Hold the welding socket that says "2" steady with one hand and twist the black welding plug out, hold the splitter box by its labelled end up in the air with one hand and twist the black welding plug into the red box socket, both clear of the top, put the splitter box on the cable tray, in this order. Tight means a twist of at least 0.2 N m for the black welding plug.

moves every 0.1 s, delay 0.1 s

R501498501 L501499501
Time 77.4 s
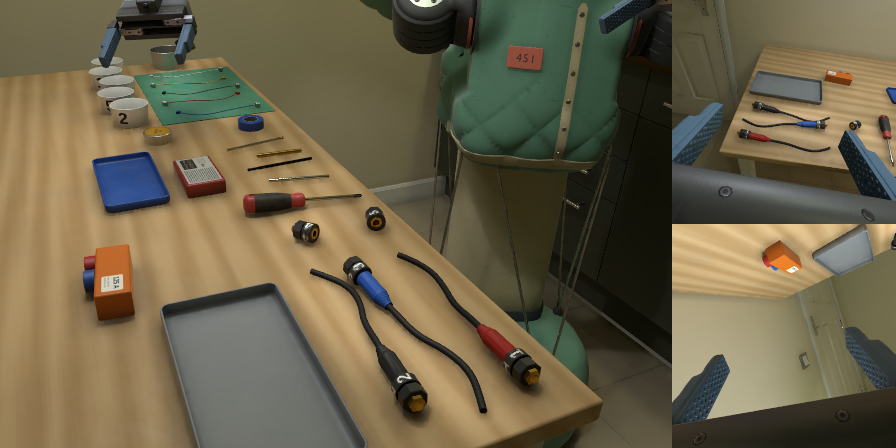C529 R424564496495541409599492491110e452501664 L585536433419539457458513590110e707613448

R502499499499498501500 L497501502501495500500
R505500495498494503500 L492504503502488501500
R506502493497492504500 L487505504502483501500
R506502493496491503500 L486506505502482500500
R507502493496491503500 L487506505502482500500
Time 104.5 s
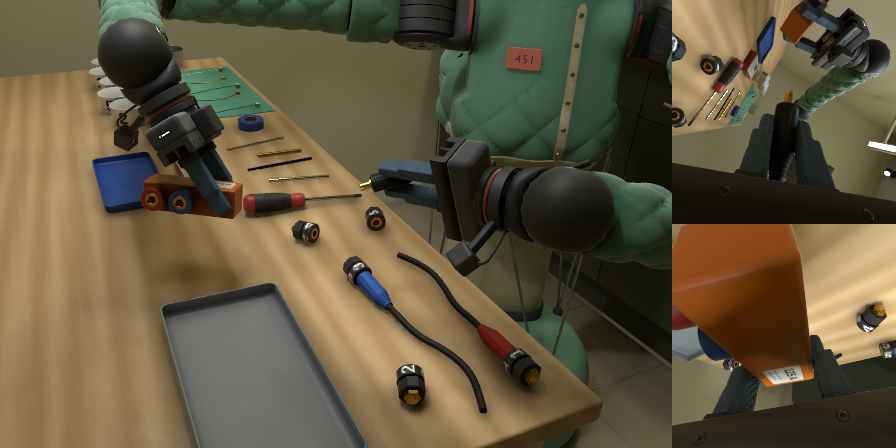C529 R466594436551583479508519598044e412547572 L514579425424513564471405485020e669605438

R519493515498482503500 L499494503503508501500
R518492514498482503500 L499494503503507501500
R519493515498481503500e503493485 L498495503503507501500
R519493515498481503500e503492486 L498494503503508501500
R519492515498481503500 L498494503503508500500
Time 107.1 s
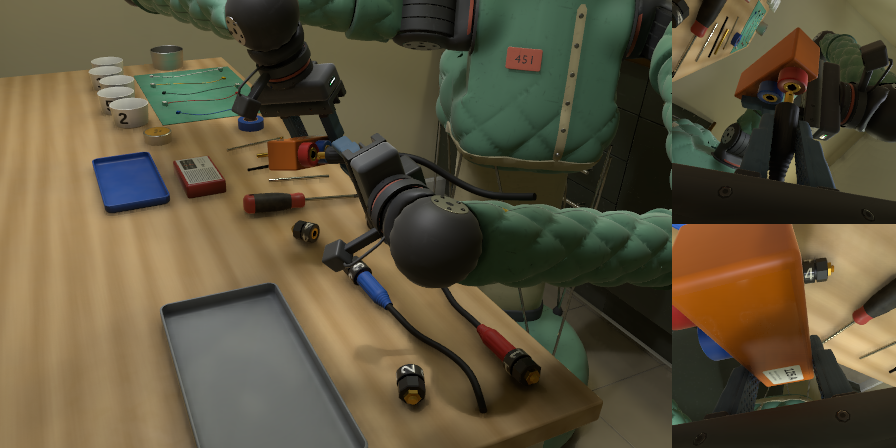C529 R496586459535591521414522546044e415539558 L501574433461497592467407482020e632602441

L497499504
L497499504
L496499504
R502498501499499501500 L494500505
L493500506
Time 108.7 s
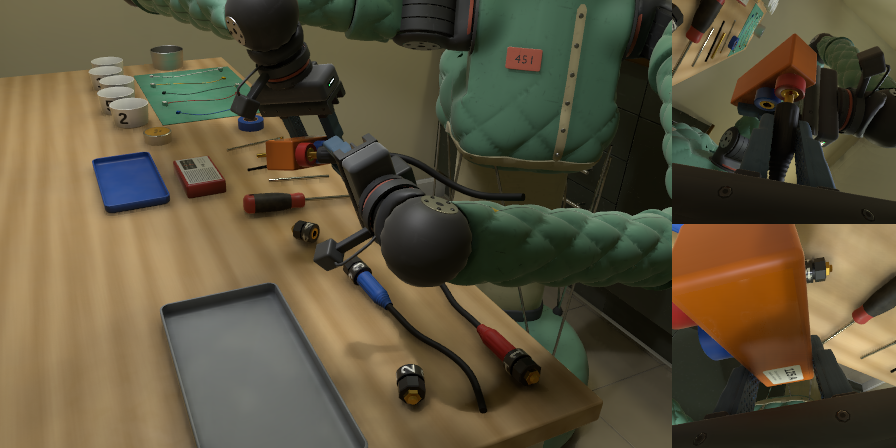C529 R496586459535591521415522548044e415539558 L499575434460496592468407482020e631602442

L503497503
L504497501
hold
hold
L499498503501502500500
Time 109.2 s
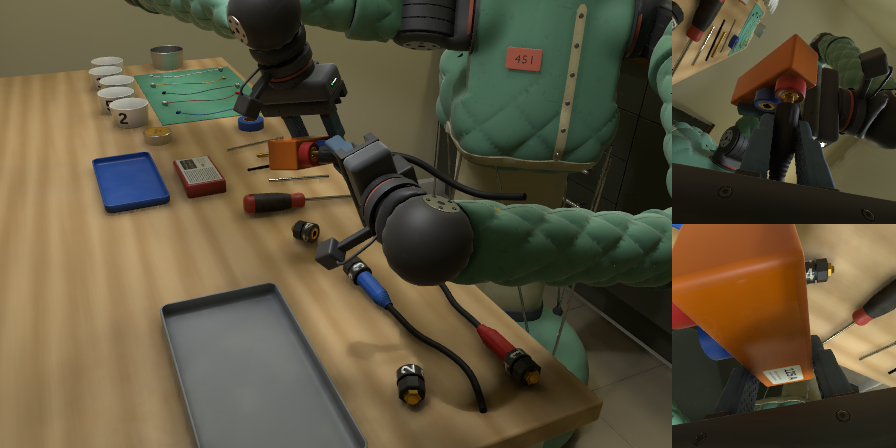C529 R496586459534592521414522546044e415539557 L499574434460496592468407482020e631603442

L497499503501503500500
L495499504
L495499505
hold
hold
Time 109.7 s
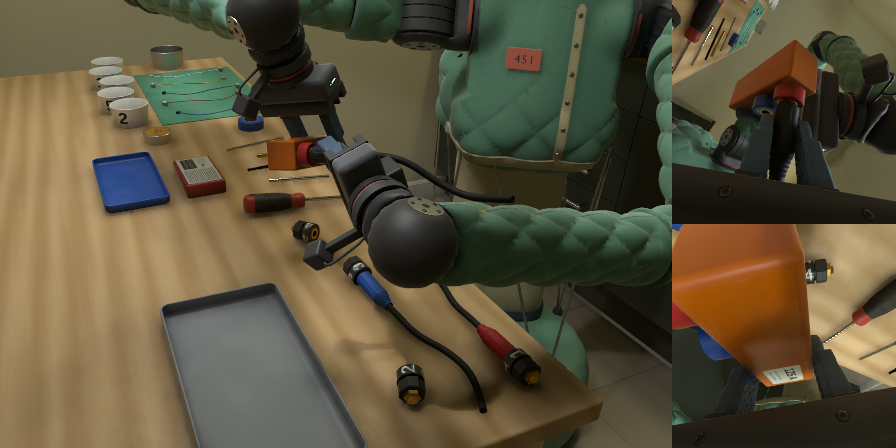C529 R496586459534592521414522546044e415539558 L497575435462495593467407482020e628602442

hold
L501499502493502503504
L501499502486504507500
L501499503483504509500
L501499503483504509500
L501499502483505509500
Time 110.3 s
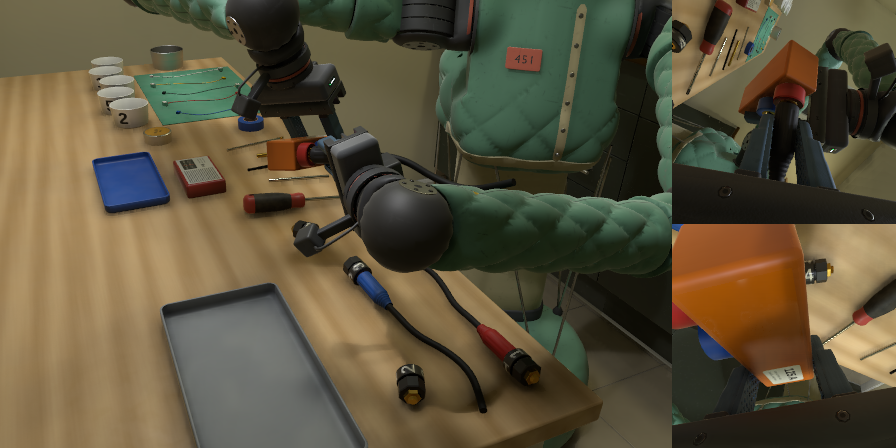C529 R496586459535592520414522546044e415539558 L497575435466507594475403499021e626597441

L501499502483505509500
L501499502483504509500
L502499502483504509500
L502499502483504510500
L501499502483505510500
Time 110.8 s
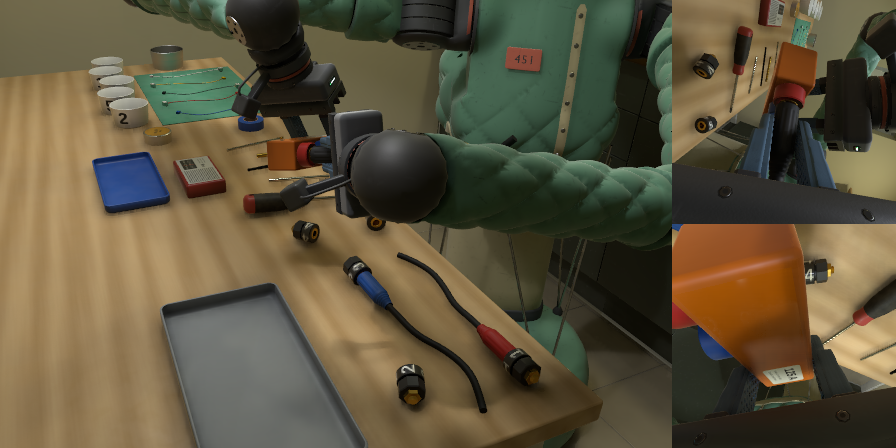C529 R496586459535592520414522546044e415539558 L497576435470531590492405530021e625588440

L501499502483505509500
L501499502483504509500
L501499502484504509500
L501499501484505509500
L501499501483505509500
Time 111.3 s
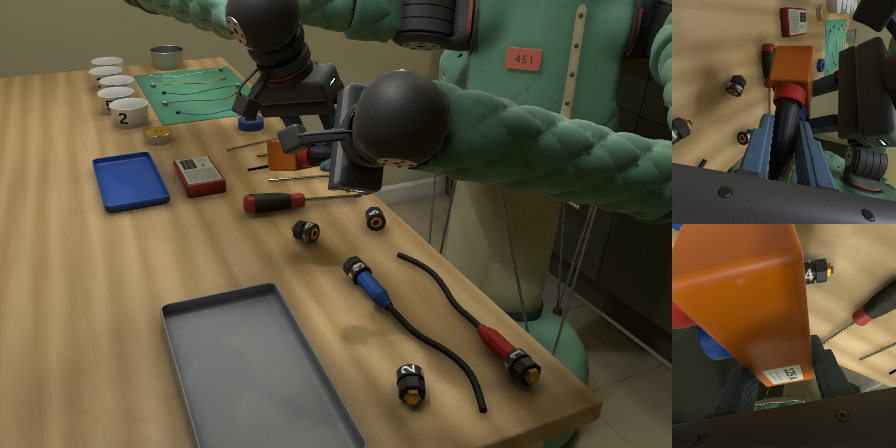C529 R496586459535592520414522546044e415539558 L497576435469552580511419558021e627582438

L501499502483504509500
L501499502483504509500
L501498501483505509500
L501498501484505509500
L501499501484505509500
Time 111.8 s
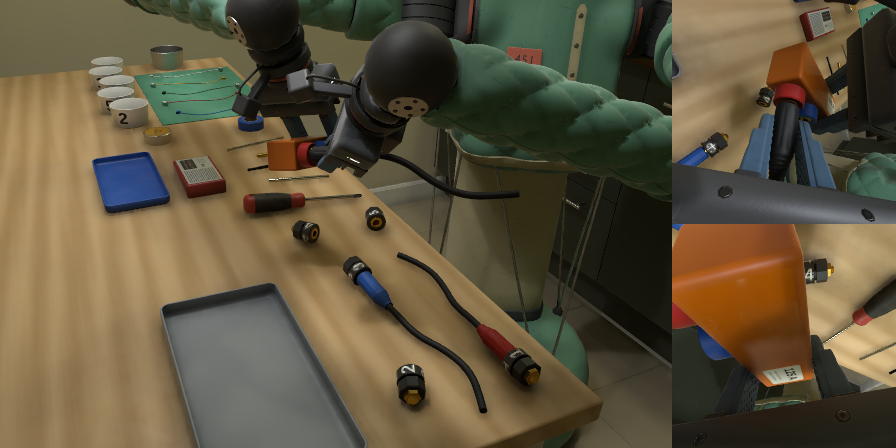C529 R496586459535591521414522546044e415539558 L497576435465568564527441576021e632577436

L501499501484505509500
L501498501483505509500
L501498501483505509500
L501498502484504509500
L501498501484504509500
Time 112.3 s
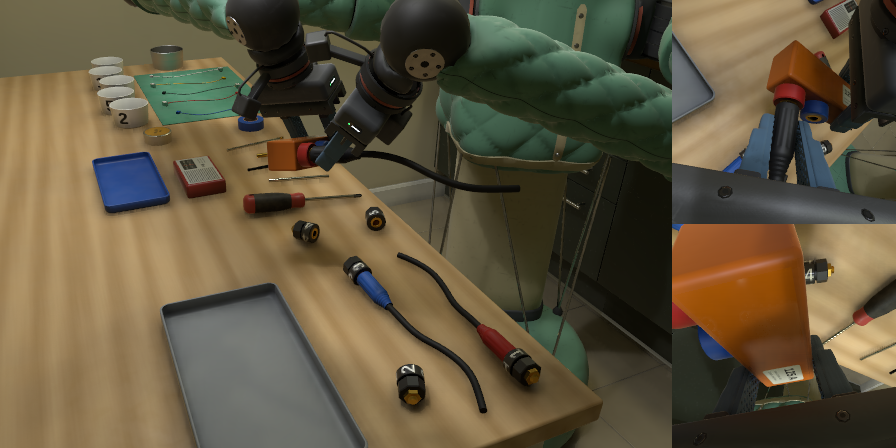C529 R496586459535591521414522546044e415539558 L497577434456579542542477588021e638575434

L501498501483505509500
L501498501483505509500
L501499501483505509500
L501498501485504508500
L501498501487504507500
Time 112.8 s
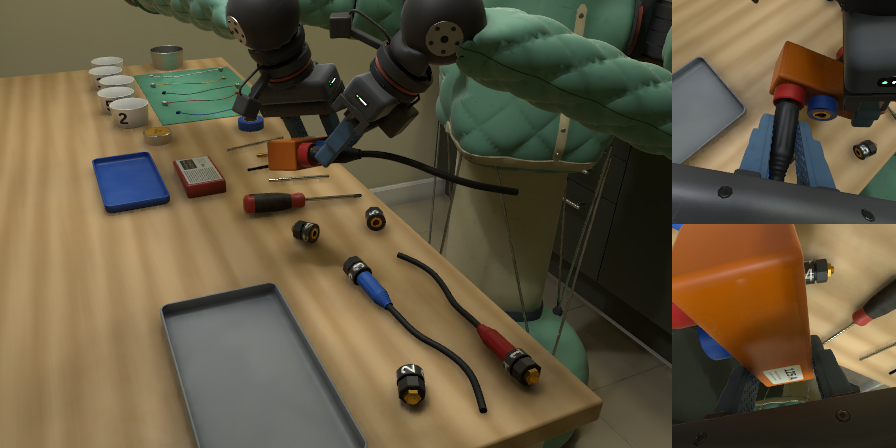C529 R496586459534592521414522546044e415539558 L497577434445581521550512586021e646574433

L501498501488504507500
L501498501488504507500
L501498501487504507500
L502498501488504506500
L503497501492503504500
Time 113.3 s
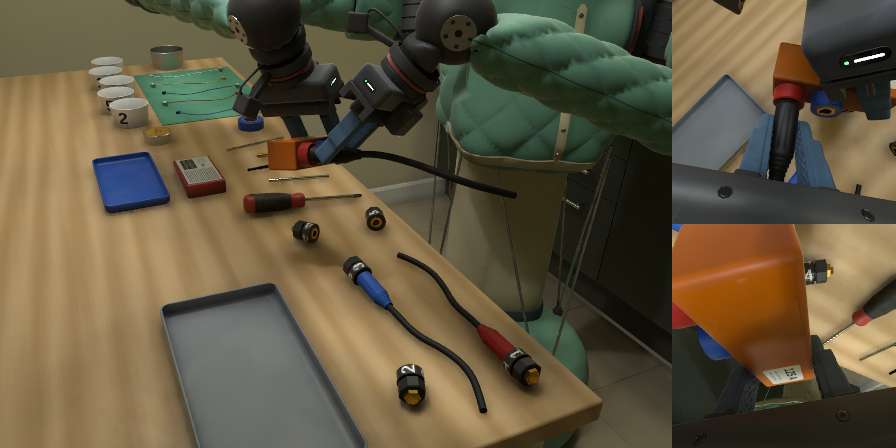C529 R496586459534592520414522546044e415539558 L496577433436576507552536578021e651575432

L504497500
hold
hold
hold
L503497501499501501527
hold
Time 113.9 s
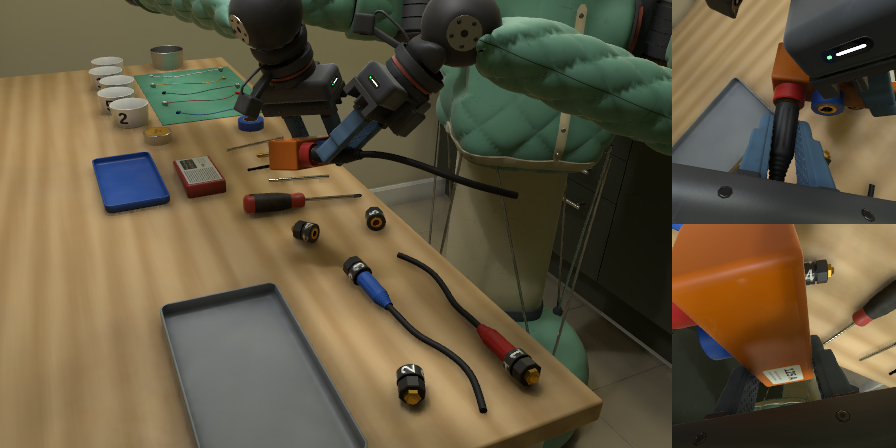C529 R496586459533592520414521546044e415539557 L497577433434575503551543575021e653576432

hold
hold
L507492500
L517480500
L528474499
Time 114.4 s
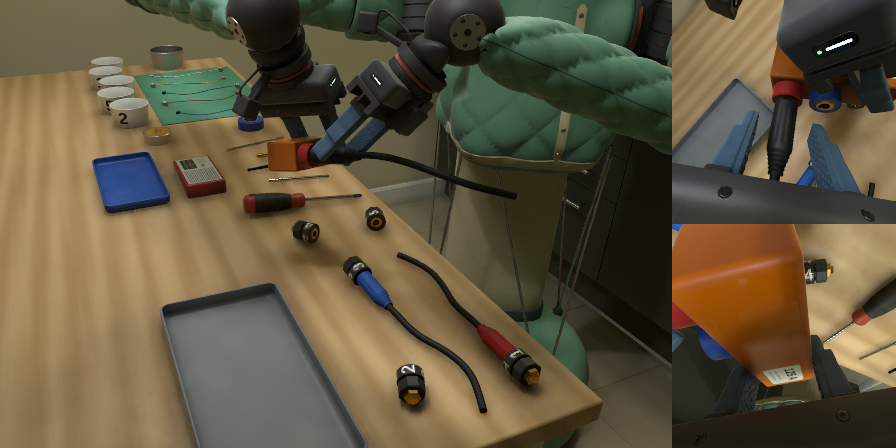C529 R496586459534592521414521546044e415539557 L498576433433574503552543574048e654575432

L534477499
L539485496
L546492493
L540497493
L521498497
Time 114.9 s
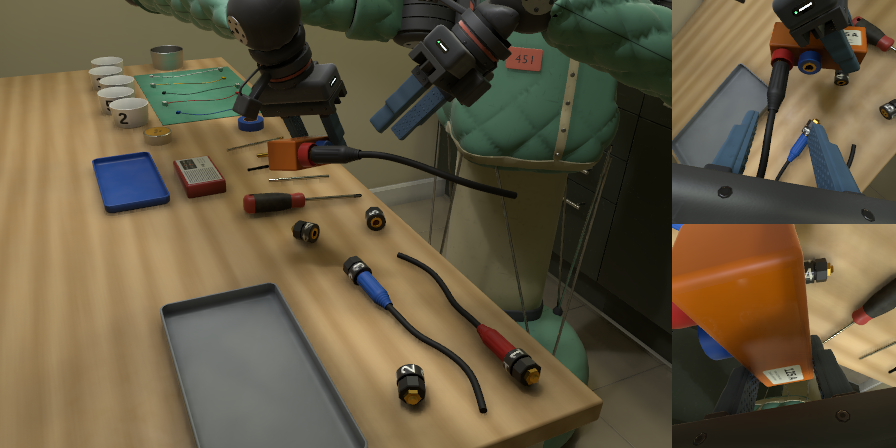C529 R496586459534592521414522546044e415539557 L517566431433574503552544574048e671573431

hold
hold
R501497501 L500499501
hold
hold
